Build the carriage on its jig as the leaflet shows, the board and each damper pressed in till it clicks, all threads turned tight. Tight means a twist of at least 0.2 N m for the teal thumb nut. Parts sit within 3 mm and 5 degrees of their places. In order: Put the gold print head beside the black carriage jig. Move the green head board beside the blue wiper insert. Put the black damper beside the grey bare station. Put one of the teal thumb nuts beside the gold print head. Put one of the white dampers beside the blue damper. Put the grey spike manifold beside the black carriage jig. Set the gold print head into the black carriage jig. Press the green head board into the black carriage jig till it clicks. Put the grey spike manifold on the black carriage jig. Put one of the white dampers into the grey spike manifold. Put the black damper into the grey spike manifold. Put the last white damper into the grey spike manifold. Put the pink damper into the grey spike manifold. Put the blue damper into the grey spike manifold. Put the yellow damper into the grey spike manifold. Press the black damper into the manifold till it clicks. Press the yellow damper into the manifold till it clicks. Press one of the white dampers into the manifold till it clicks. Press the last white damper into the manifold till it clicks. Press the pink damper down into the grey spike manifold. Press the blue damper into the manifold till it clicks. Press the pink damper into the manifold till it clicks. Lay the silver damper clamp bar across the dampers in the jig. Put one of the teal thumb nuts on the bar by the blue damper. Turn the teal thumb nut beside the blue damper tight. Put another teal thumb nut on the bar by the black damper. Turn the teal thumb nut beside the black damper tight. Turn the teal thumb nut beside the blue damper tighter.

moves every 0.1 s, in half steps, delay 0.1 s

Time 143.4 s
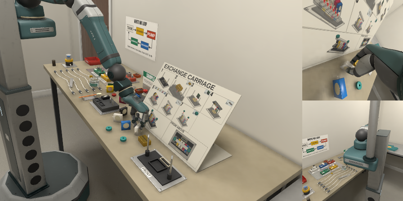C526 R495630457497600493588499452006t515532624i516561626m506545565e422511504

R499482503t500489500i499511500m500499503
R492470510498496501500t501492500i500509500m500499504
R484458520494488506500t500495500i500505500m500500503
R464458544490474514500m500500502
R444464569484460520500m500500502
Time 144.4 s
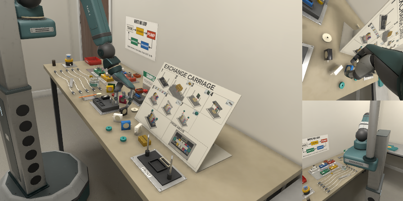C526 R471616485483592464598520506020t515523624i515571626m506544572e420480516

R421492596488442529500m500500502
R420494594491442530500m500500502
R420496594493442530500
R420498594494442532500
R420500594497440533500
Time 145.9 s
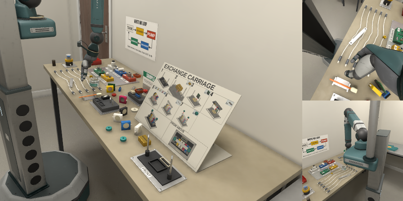C526 R410617556496579438450552570020t515523624i515571626m507543574e425473565

R433520574493430548500
R435520573490428547500
R437524572486428545500
R437526569482430542500
R441532564479436537500
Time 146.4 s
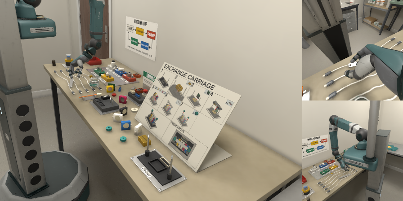C526 R392623576507572431404523514020t515523624i515571626m507543574e415490603

R449538557478444533500
R464542540484460522500
R480540525490476514500
R492526510
hold
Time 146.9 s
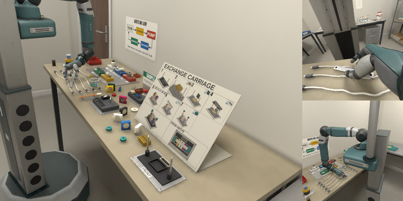C526 R382632588520564426404500474020t515523624i515571626m507543574e393513627

hold
hold
R502512499501500502500t500506500i500494500
R503524498504500502500
R502524499i500494500
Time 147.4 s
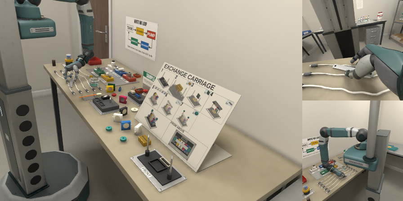C526 R382635588520565427403500474014t515527625i515567626m507543574e394516627

R500516500t500505500i500494500
R500508500t500504500i500494500
Rt499504500i500493500
Rt499505500i501492500
Rt499501500i500496499
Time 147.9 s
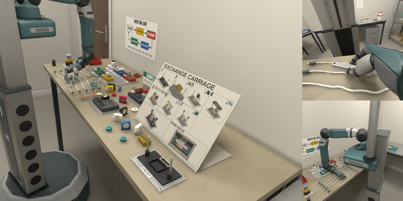C526 R382637587520566427403500474007t516531625i515561627m507544574e394517627

Rt500506498i501492497m500500499
Rt500510496i502488495m500500497
Rt500513496i502486495
Rm500500497
R500502500503498501500m500500497
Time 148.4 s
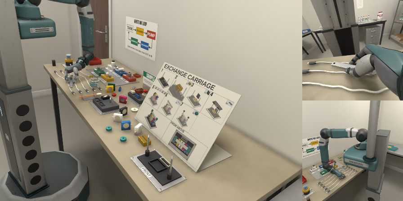C526 R382637588520566427403500474006t516531624i516559626m507544571e394517627

R499500498518492505500m500500497
R500498496535482511500
R500498493543476515500m500500497
R503498493544474517500
R503498493540472517500
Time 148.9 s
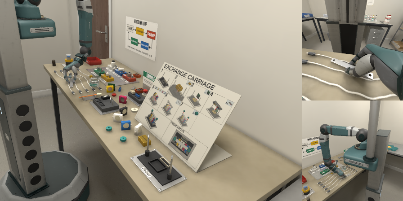C526 R382637587522583448408500461006t517531625i516558625m507544568e394508626

R504500495536470520500m500500497
R502502496532470520500
R502502496529470519500
R502502496527470520500t498513496i502489496m500501498
R502502496523470521500
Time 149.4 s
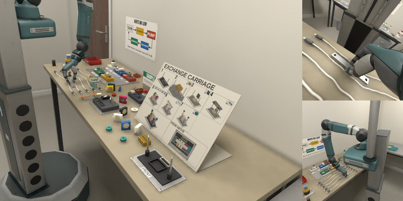C526 R382636587515597481422500437006t518531625i516559625m507544564e398499623

R502502499513482513500
R500502500505494504500
Rt496512496i502488496
hold
Rt497509497i502491497
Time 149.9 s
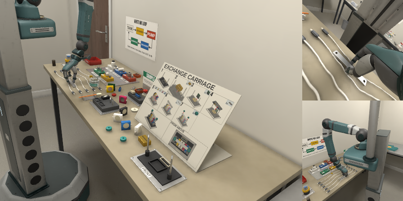C526 R382636586509599491429500429006t518531624i516559625m507545563e400497621

Rt500503499i501497499
Rt501499500i500501500
Rt501497500i499503500
R501500502t500495500i499505500
Rt498483500i499519500m500498503
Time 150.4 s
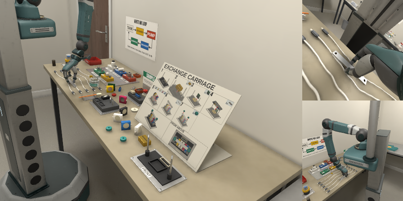C526 R382636587509599491429500429010t518529624i515562625m507545563e400497621

R500498500t498474500i500532499m500499504
R499492498t498478499i501529498m500499508
R502482499t498489500i500514499m500499507
R509464499502506496500t499498500i500499500m499500506
R519446500504518488500m499500504
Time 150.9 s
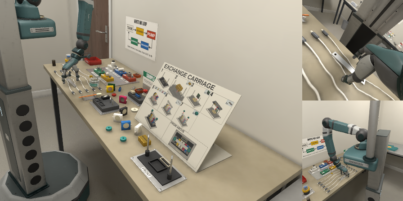C526 R383633587509599491429500430048t516505624i515592624m507543571e400495620

R542440502510538475500i500496501
R563444502514554463500
R575456502516564459500
R579468504517568456500
R583476506518570458500
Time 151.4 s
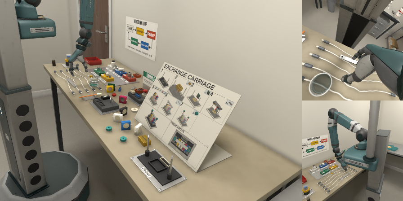C526 R399619587535594493410531468045t515506625i515588625m506543574e405475606

R585480507519570459500
R588484508518572462500
R591488508520572464500
R594494506522572467500
R598498504523574469500
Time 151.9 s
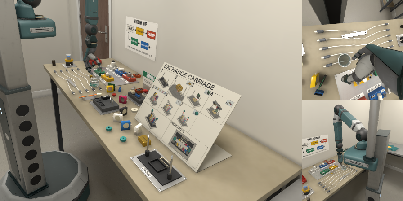C526 R426614588556578473433562540045t515506625i515588626m506543574e412467590

R602502503525574472500
R604506502528574473500
R605508501530574476500
R609510499530574481500
R610514498532574484500
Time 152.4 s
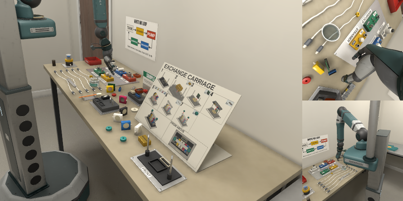C526 R451615588549575456486557581045t515506625i515588626m506543574e418471583

R609516496536574486500
R610518494537574488500
R611520491538572490500
R613524487541572490500
R612526485542570492500
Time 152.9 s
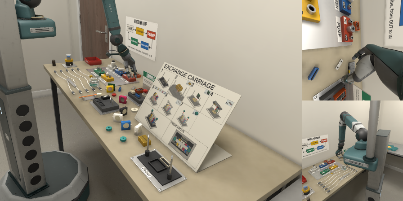C526 R484621585524588459557522579045t515506625i515588626m506543574e428484574

R602532485541564493500
R588538486537554495500
R560542490527538497500
R533540496515520497500
R512526497506508498500
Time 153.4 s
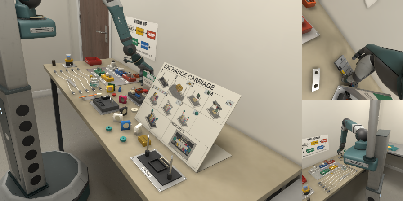C526 R503630582513596477586501552045t515506625i515588626m506543574e433498569

hold
hold
hold
R501508502t500504500i500495500
R501516502
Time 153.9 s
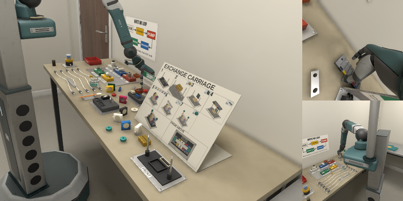C526 R504632582513597478587500550045t515506625i515587626m506543574e434502569

R500518500
R500514500499498498500t500504500i500495500
R500512500i500495500
R500510500500500500500t500504500i500495500
R500508500t500503500i500495500
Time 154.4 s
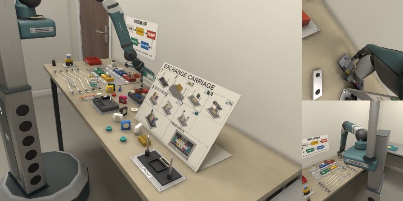C526 R504636582514596477586500551035t515511625i515579626m506543574e435506569

R500506500t500504500i500495500
Ri500495500
Rt500505500i500495500
Ri500494500
Rt500505500i500494500
Rt501501500i500493500
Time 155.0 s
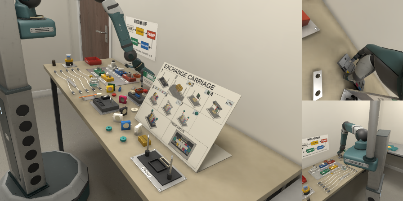C526 R504636582514596477586499550031t514514625i515575626m506543574e435506569

Rt501504500i501494499
R499504498t502510499i502490498m500500498
R499498498t502518497i502483496m500500497
R497486499t502523496i502479495
R497466507498496501500i502480495m501500497
R490450518497492499500t502523495i503478494m501500497
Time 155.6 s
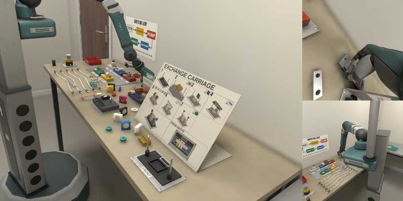C526 R504635582513596477586500550028t515515624i515573625m506543571e435505569

R475444540492482498500m500500497
R460446559489474498500m500500497
R445450566489472498500
R431452563490472499500t501522496m500500497
R421450548493476500500
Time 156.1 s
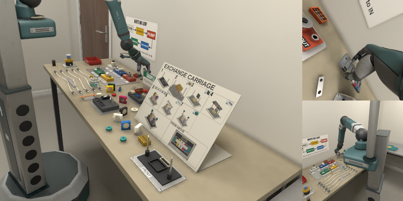C526 R494620595520594473574503567028t515516624i515573625m507543567e428487577

R415450531496484498500
R415450500502496499500m500501498
R420452471504506502500
R433456441508516505500
R450460423509526503500m500501499
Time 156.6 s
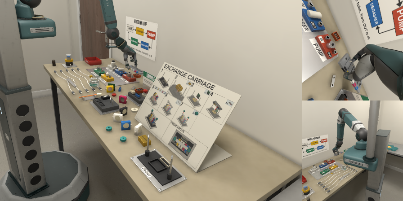C526 R474608598523594474569503572028t515516624i515573625m506544564e420472579

R465466416509530503500
R478472417508528505500
R486480430505524504500
R494486449504518502500
R498494471
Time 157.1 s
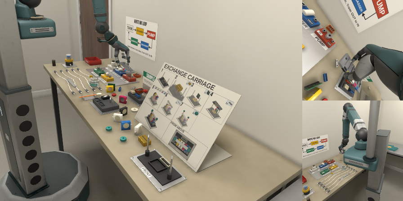C526 R464599577514596477585500553029t515516624i515573625m506545563e416461566

hold
hold
hold
hold
hold
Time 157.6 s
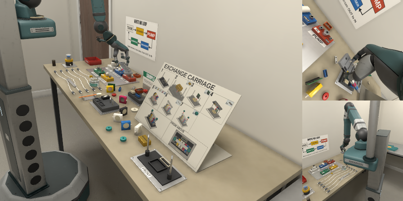C526 R464599575513596477586500551029t515516624i515573625m506545563e416461565

R501498497
hold
hold
R500500500
hold
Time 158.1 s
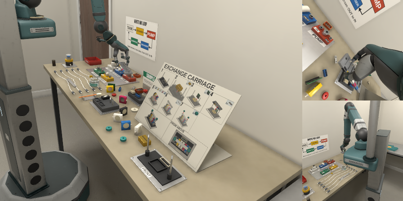C526 R464599574513596477586500551029t515516624i515573625m506545563e416461565

hold
B500500504
B500500510
B500500519
B500500526
B500500533
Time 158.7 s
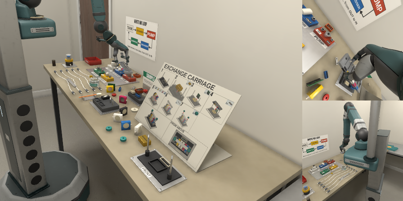C526 R463599578514596477585500553029t515516624i515573625m506545563e415461567

R500500500 B500500540
B500500547
R498500501 B500500553
B500500558
B500500563
